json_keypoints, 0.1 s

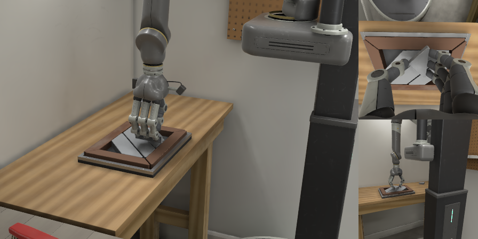R 417 157 82, 0 0 -100, 4 100 0, 45, tips 0 -36 176, 30 32 178, 0 32 178, -30 32 178. Camera -153 1428 639, 33 -87 -35, -93 -36 3
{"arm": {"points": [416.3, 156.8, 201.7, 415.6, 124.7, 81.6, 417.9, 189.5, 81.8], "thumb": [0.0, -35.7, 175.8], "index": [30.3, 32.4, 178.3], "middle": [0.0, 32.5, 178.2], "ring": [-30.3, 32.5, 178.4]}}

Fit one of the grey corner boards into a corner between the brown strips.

{"arm": {"points": [415.1, 116.8, 201.6, 404.4, 94.2, 81.6, 424.9, 140.1, 81.6], "thumb": [0.0, -17.4, 171.0], "index": [30.3, 22.5, 176.3], "middle": [0.0, 23.1, 176.1], "ring": [-30.3, 23.0, 176.3]}}
